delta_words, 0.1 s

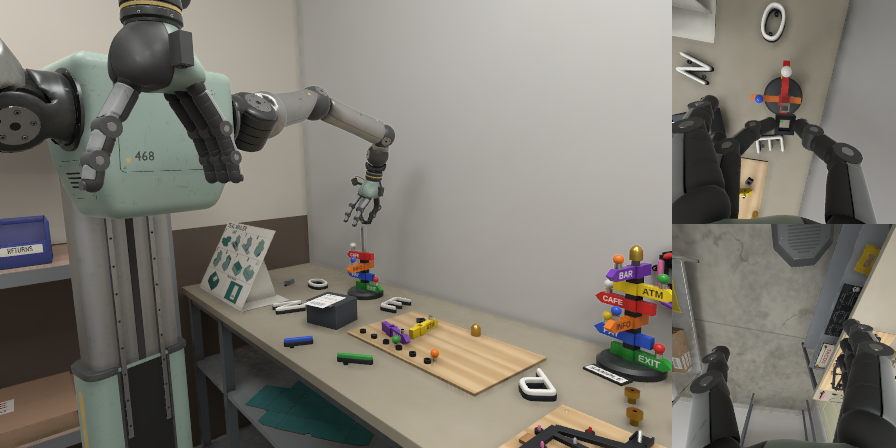R -181 0 471, 0 100 0, 63 0 78, 126, tips 0 -75 145, 23 74 147, 0 74 147, -23 74 147. L 103 196 1585, -18 96 20, 75 0 66, 19, tips 0 20 145, 23 -79 144, 0 -16 147, -23 -79 144. Base. Camera 485, -1 13 99, 100 4 0

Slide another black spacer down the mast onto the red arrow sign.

R right 0 tipaway 0 L left 9 down 4 away 11 tipaway 0 close 15t500494499m500510497r500500500 B500500500
